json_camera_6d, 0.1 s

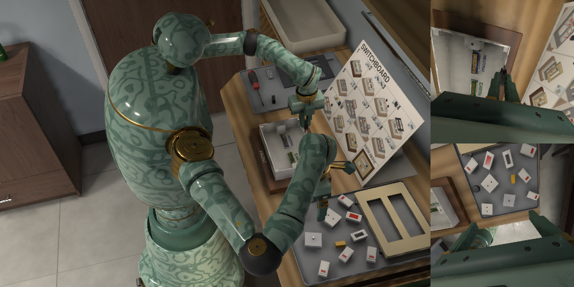R 268 153 1238, 11 67 74, 20 71 -67, 110. L 310 -72 1557, 12 66 74, 98 -21 3, 11. Base. Camera 1242, -11 -67 -74
{"right": {"position": [0.268, 0.153, 1.238], "rotation": [0.973, -0.223, 0.059, 0.204, 0.712, -0.672], "gripper": 0.110}, "left": {"position": [0.310, -0.072, 1.557], "rotation": [-0.177, -0.721, 0.670, 0.977, -0.209, 0.032], "gripper": 0.011}, "base": [0.000, 0.000, 0.000]}

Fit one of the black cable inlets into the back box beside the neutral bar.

{"right": {"position": [0.268, 0.153, 1.238], "rotation": [0.973, -0.224, 0.059, 0.204, 0.711, -0.672], "gripper": 0.110}, "left": {"position": [0.311, -0.071, 1.558], "rotation": [-0.177, -0.722, 0.669, 0.977, -0.209, 0.033], "gripper": 0.000}, "base": [0.000, 0.000, 0.000]}
